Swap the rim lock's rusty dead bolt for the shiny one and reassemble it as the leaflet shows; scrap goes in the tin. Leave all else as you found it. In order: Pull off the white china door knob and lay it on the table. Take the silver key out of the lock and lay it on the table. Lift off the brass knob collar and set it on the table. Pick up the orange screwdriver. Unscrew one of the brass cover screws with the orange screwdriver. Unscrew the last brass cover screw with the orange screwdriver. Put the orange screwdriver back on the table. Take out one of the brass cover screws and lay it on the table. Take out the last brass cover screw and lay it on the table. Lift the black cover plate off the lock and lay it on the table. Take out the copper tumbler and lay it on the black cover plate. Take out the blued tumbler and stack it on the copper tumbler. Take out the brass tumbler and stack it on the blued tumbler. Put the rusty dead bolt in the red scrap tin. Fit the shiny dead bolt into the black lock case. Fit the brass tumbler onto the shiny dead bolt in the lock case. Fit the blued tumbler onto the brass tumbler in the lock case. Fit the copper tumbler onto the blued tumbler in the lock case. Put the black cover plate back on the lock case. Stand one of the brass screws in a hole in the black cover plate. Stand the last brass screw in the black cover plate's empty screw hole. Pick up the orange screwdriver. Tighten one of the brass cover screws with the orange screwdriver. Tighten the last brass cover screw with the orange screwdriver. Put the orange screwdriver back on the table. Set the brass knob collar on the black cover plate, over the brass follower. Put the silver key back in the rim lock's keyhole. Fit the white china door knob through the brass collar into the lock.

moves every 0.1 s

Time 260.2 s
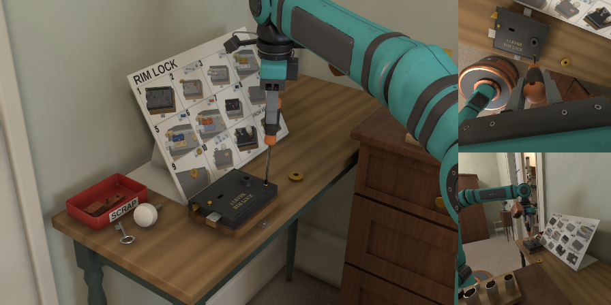C530 R522632509500600500516499599031

hold
hold
hold
R500497498500524501500
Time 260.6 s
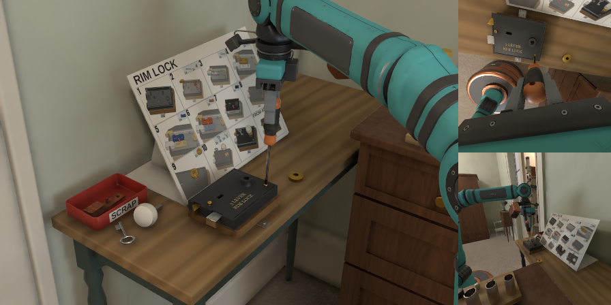C530 R522632509500600500524500597031

R499494497500543501500
R500493498500527501500
R501493499500489501500
R502496501500454501500
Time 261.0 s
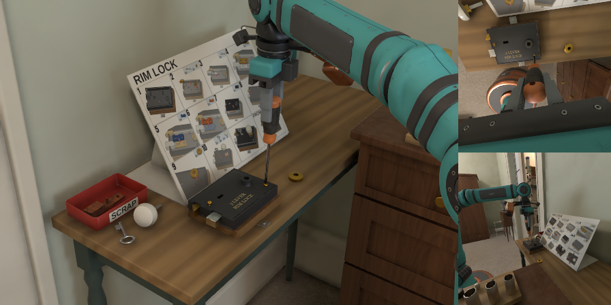C530 R521631508500600500547500588031

R502498502500436500500
R501499502501431500500
R501498502501429500500
R500498502501428500500
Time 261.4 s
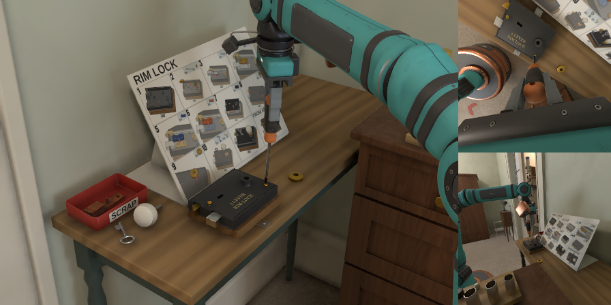C530 R522631509500600499485501599031

R500498502501428500500
R499499502501428500500
R498499502500428501500
R498499501500428501500
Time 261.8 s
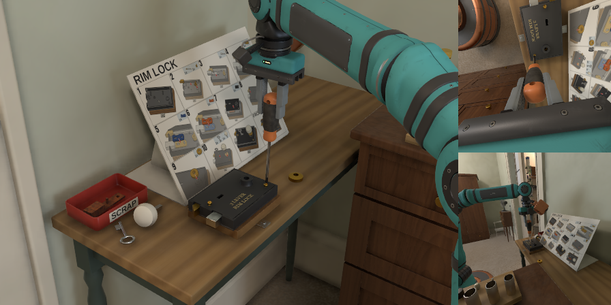C530 R521630510500600500412500548031

R497499501500428501500
R497499500500428500500
R497498499500428500500
R497498499500428500500
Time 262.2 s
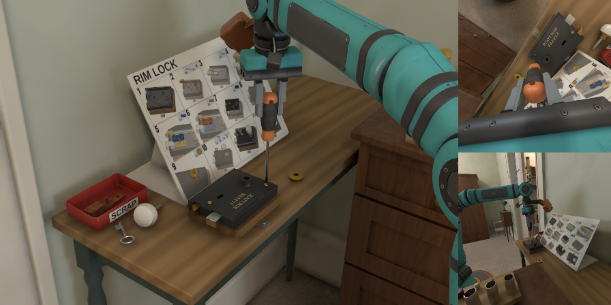C530 R521631510500600500402500479031

R498498498500428501500
R498499497500428501500
R498499496500428501500
R499499496500429500500
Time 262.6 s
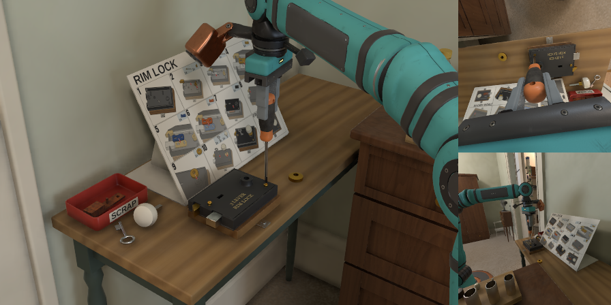C530 R520631510500600500458500409031

R499499496500429500500
R500500496500428500500
R500501496500428500500
R501503496500428500500
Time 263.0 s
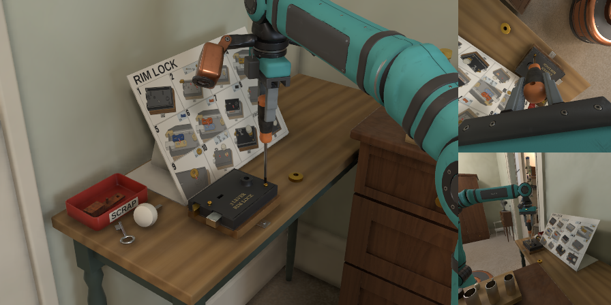C530 R519631509499600501537501407031

R502503496500428499500
R502504496500428499500
R502504497499428499500
R502504498499449499500
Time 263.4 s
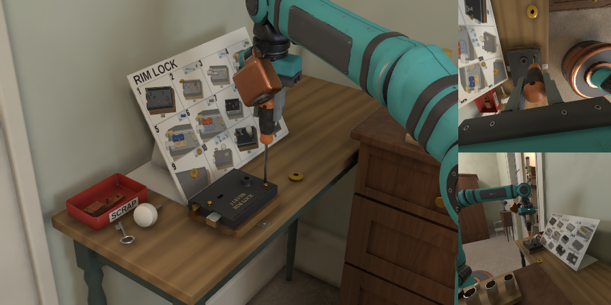C530 R520631508499600501593501463031

R501504499499491499500
R499504500499532500500
R498504501499559500500
R498504501499569500500
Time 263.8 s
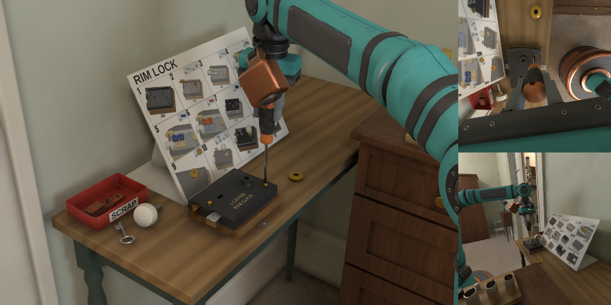C530 R520631508500600501589501454031

R499504502499572500500
R500504502499573501500
R500504502499573501500
R501504502499573501500
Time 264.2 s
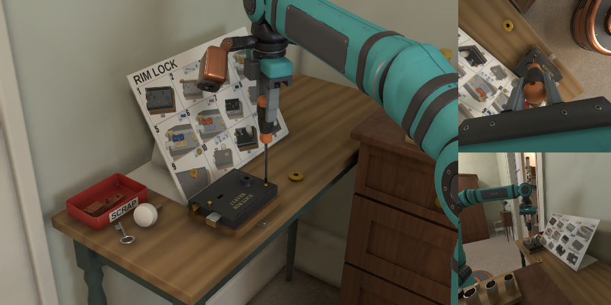C530 R519631509500600501528501404031

R501504502499573501500
R502504502499573500500
R503504501499574500500
R503504501500574500500
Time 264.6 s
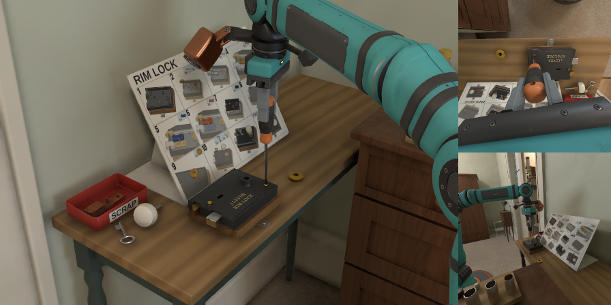C530 R520632510500600499449499414031

R504502500501573500500
R504502500500573499500
R504502500500573499500
R504501499500573499500
